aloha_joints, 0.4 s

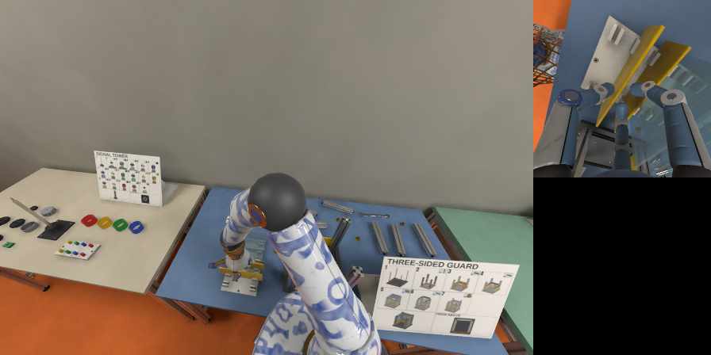R joints -48 38 7 120 -13 22 66, 288 317 89, 1 0 -100, 100 0 1, 25, tips 0 -21 147, 18 10 146, -18 10 146. Torso joints 583. Base. Camera 22 165 854, 73 12 -67, 16 -99 0
[-0.838, 0.663, 0.131, 2.102, -0.226, 0.388, 1.146, 0.18, 0.000, -0.021, 0.147, 0.018, 0.010, 0.146, -0.018, 0.010, 0.146, 0.583, 0.000, 0.000, 0.000]

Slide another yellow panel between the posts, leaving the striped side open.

[-0.872, 0.735, 0.094, 2.093, -0.242, 0.314, 1.167, 0.08, 0.000, -0.012, 0.147, 0.013, 0.007, 0.146, -0.011, 0.007, 0.146, 0.583, 0.000, 0.000, 0.000]
